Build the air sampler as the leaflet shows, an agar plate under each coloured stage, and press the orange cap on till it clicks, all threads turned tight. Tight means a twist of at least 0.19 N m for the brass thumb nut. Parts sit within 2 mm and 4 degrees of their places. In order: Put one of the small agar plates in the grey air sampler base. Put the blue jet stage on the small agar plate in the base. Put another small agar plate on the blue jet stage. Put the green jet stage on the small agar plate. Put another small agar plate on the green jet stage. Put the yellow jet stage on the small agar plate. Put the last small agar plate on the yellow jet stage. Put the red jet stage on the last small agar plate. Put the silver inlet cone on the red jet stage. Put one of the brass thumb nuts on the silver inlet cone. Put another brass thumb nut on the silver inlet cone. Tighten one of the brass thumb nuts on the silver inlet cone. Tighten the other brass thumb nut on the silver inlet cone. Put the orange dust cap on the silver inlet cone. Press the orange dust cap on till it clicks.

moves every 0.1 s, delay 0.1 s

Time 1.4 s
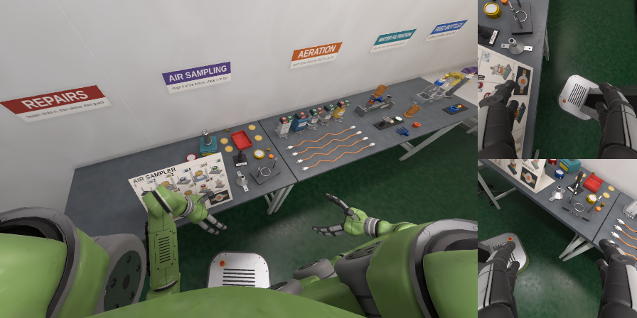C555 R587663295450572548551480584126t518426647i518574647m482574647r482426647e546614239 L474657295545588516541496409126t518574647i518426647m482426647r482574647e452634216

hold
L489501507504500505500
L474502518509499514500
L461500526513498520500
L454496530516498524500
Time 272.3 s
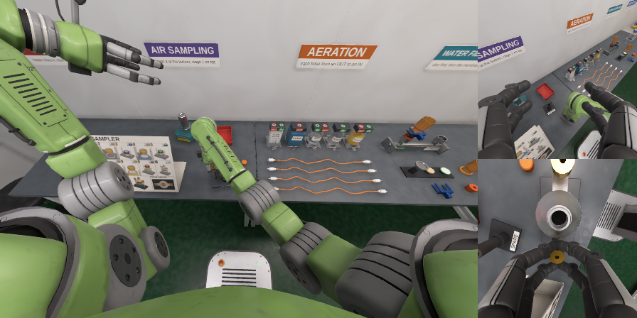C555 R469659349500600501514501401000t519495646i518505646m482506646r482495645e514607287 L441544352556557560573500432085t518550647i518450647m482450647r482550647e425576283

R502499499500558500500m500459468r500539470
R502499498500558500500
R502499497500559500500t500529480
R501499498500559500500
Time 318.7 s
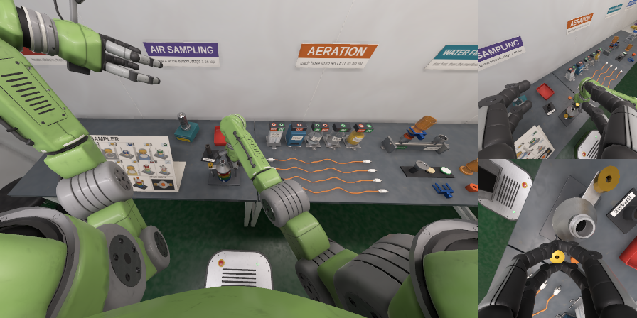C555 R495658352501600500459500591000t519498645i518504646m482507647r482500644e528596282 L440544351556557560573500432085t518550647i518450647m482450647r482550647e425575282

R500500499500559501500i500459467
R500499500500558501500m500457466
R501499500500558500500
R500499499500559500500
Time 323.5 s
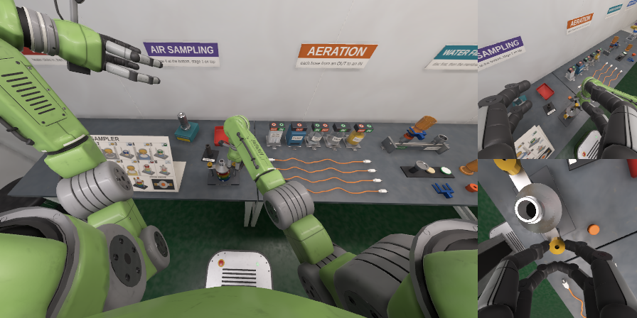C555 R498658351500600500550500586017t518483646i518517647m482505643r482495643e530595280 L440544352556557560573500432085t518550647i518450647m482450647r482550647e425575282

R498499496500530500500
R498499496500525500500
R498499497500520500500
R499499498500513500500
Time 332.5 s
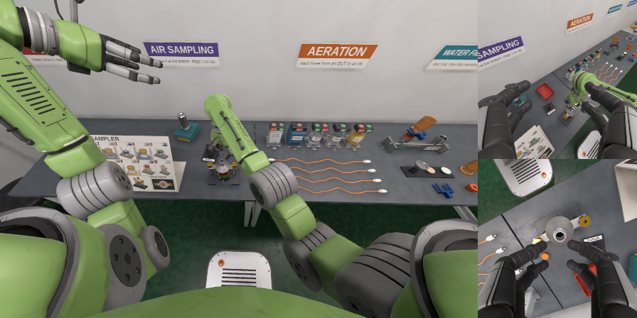C555 R482641357500600499406500533031t518477646i518524646m482523647r482477647e520588290 L441544351556557560573500432085t518550647i518450647m482450647r482550647e425575282

R479500499501450500500
R478500497501449501500
R479500496500449501500
R478501495500449500500
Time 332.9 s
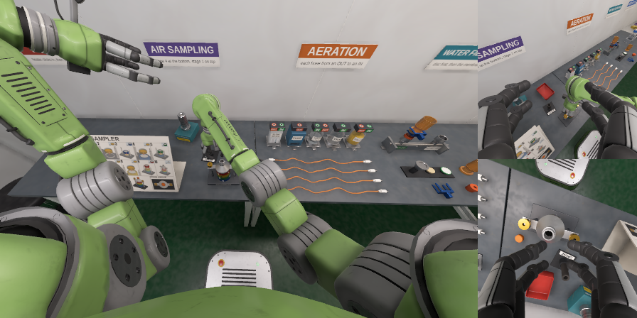C555 R472642357500600500409500459031t518477646i518524646m482523647r482477647e515589292 L441544351556557560573500432085t518550647i518450647m482450647r482550647e425575282

R479503494500451500500
R480506493500454501500
R483508493501459501500
R488510494501467501500
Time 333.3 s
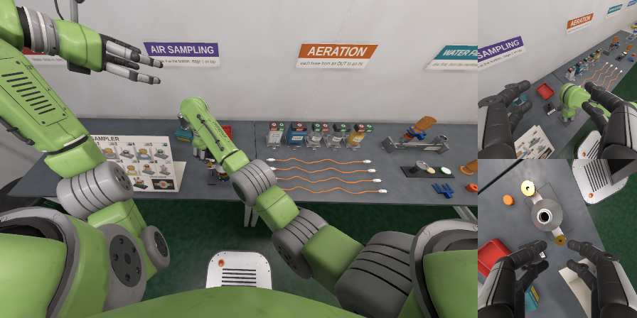C555 R463644355501600499457500410031t518477646i518524646m482523647r482477647e509591294 L441544351556557560573500432085t518550647i518450647m482450647r482550647e425575282

R494510495500475500500
R498510496500485500500
R500508498501493500500
R501505499
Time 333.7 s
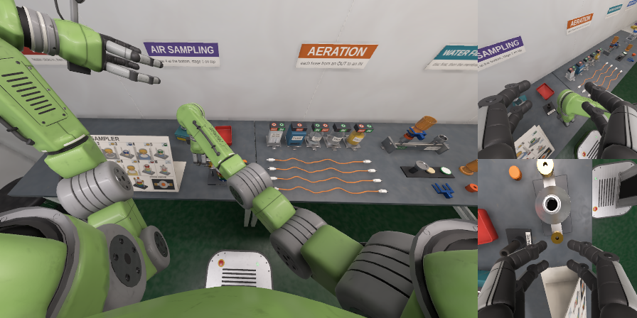C555 R460649354501600500488500401031t518477646i518524646m482523647r482477647e507594293 L441544351556557560573500432085t518550647i518450647m482450647r482550647e425575282

R501501499500499501500
hold
hold
R501503498
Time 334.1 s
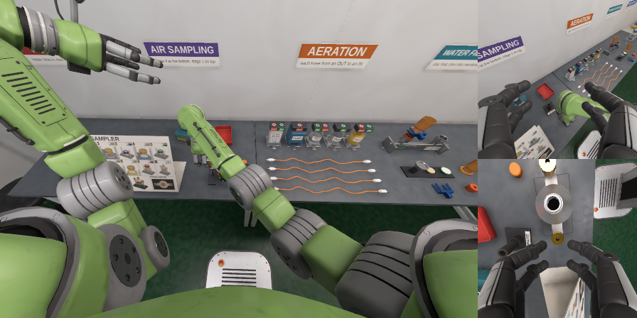C555 R460649354500600500489500401031t518477646i518524646m482523647r482477647e507595293 L441544351556557560573500432085t518550647i518450647m482450647r482550647e425575282

R501508498
R502513498
R502516498t500502500i500498500m500497500r500503500
R501515498t500504500i500495500m500495500r500505500
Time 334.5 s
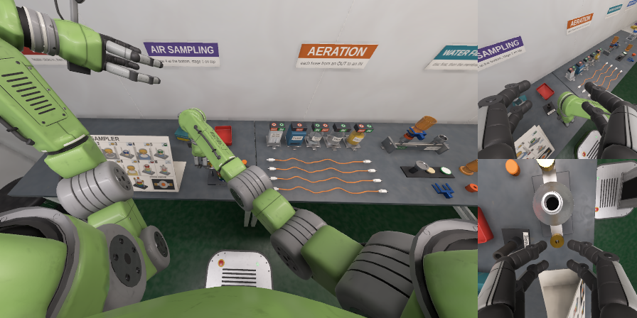C555 R460654353500600500489500401031t518477646i518524646m482523647r482477647e507597293 L441544351556557560573500432085t518550647i518450647m482450647r482550647e425575282

R501511499t500504500m500495500r500505500
R501505499t500504500i500495500m500495500r500505500
Rt500504500i500495500m500495500r500505500
Rt500499500i500501500m500495500r500505500
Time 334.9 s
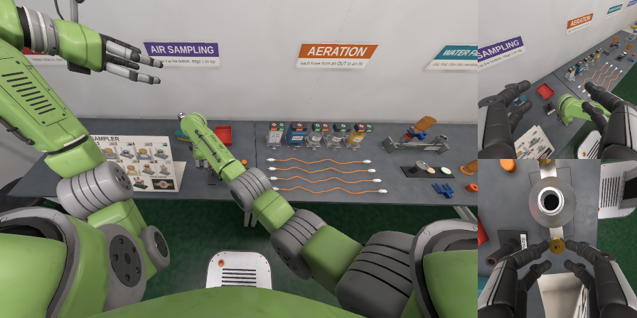C555 R460658353500600500489500401022t518481646i518519647m482518647r482483647e507599292 L441544351556557560573500432085t518550647i518450647m482450647r482550647e425575282

Ri500501500m500495500r500505500
Rm500495500r500505500
Rt500508498i500489497m500491497r500509497
Rt500520492i500472488m500476487r500524487
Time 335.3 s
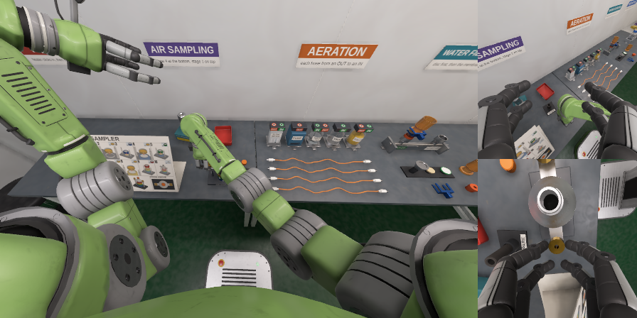C555 R460658353500600500489500401024t518479646i518520647m482512647r482488647e507599292 L441544351556557560573500432085t518550647i518450647m482450647r482550647e425575282

R501499499500501500500t500530485i500459476m500465475r500536475
R501499500500506500500t500531483i500457473m500467475r500533475
R501498501500513500500t500531483i500457473m500467476r500533476
R501498502500519500500
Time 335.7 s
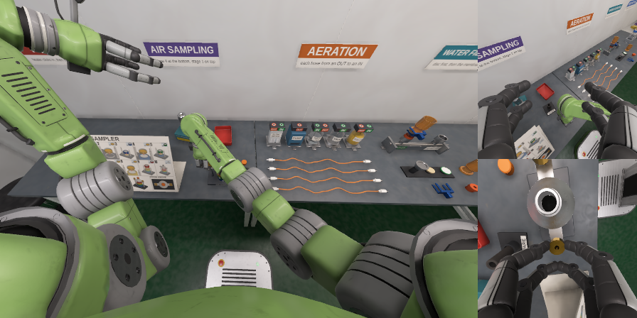C555 R460658354500600500483500401017t518483646i518517646m482505643r482495643e507599292 L441544351556557560573500432085t518550647i518450647m482450647r482550647e425575282

R502499503501524500500
R503498503501527500500
R504498502500529500500
R504498502500528501500
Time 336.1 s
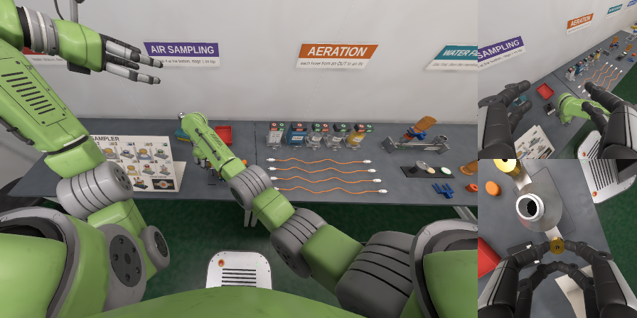C555 R461658355501600500450500414017t517483646i518517646m482505643r482495643e508597293 L441544351556557560573500432085t518550647i518450647m482450647r482550647e425575282

R503499502501525501500
R503499501501521500500
R503498500500516500500
R502499500500509500500
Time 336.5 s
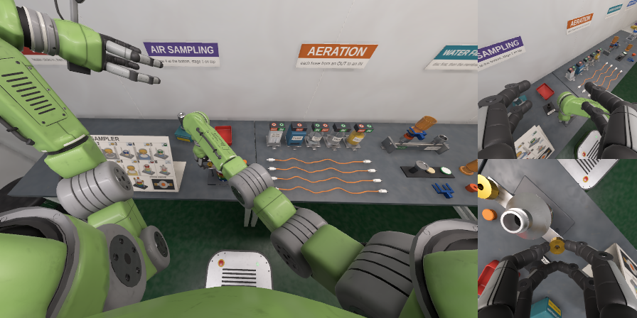C555 R461658356500600500424500435017t516483646i518517646m482505643r482495643e508595294 L441544351556557560573500432085t518550647i518450647m482450647r482550647e425575282

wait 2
Rt502524489i499466482m500474484r500526484
Rt501508497i500487496m500491496r500510496
Rt500499500i500500501m500501500r500499500
Rt500499500i500501500
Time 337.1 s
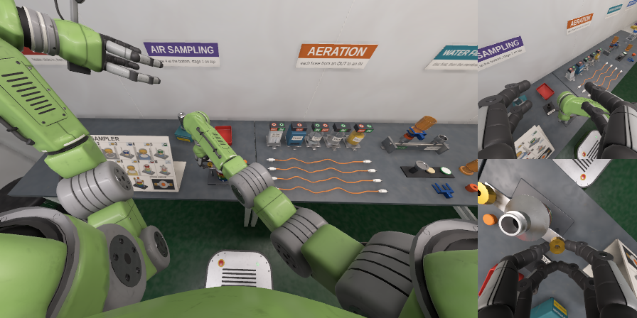C555 R461658356500600500421500438019t516483646i518518647m482505643r482495644e508595294 L441544352556557560573500432085t518550647i518450647m482450647r482550647e425575282

Rt500498499i500501499m500501499r500499499
Rt500498500i500501499m500501500r500498500
Rt500495500i500504499m500507501r500493501
Rt501494501i500505500m500512502r500487502
Rt502497500m500513502r500487502
